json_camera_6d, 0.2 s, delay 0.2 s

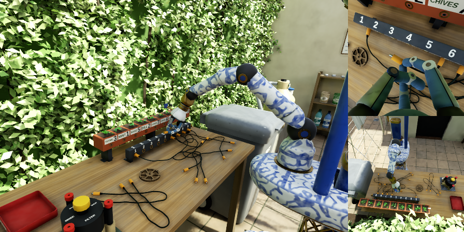R -30 86 1239, -51 84 20, 62 20 75, 14, tips 0 29 102, 6 -3 140, -9 -3 142. Base. Camera 602, 4 -95 -32
{"arm": {"position": [-0.030, 0.086, 1.239], "rotation": [-0.592, -0.506, 0.627, 0.625, 0.203, 0.754], "gripper": 0.014, "thumb": [0.000, 0.029, 0.102], "index": [0.006, -0.003, 0.140], "middle": [-0.009, -0.003, 0.142]}, "base": [0.000, 0.000, 0.000]}

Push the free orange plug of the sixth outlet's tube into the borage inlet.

{"arm": {"position": [-0.031, 0.087, 1.238], "rotation": [-0.593, -0.506, 0.627, 0.626, 0.201, 0.754], "gripper": 0.023, "thumb": [0.000, 0.029, 0.102], "index": [-0.017, -0.006, 0.124], "middle": [0.010, -0.004, 0.131]}, "base": [0.000, 0.002, 0.000]}
